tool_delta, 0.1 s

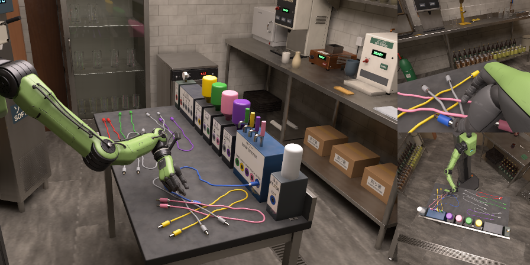R -23 784 1187, 64 75 -18, -20 -7 -98, 17, tips 15 24 124, 15 69 126, 7 44 74, -10 40 66. Base. Camera 845, 2 42 91, 100 -4 0

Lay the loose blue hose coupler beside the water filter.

R516495508501499500495t500502500i500498500m499500500r500500500
